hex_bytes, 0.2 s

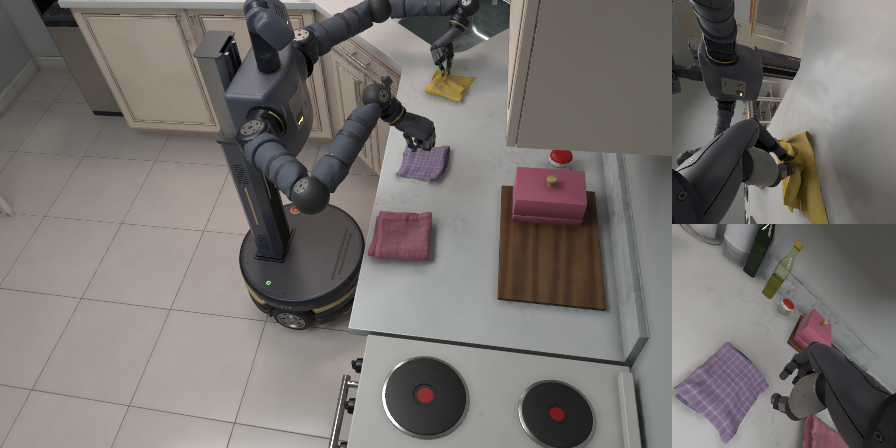R 110 1159 1215, 5 100 -1, 99 -5 -13, 12, tips 15 28 125, 15 66 126, 7 44 74, -10 40 66, -22 39 60. L 231 1248 1673, 9 78 -62, 99 0 14, 0, tips 15 -37 125, 17 -51 125, 6 -45 63, -10 -43 56, -22 -42 51. Base. Camera 2196, -9 77 64, 99 11 0

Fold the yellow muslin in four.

800800800800800800DF480080080080080080080080080080080080080080080081880380380D7DD800FEB800800800800800800800800800800800800800800800800800800
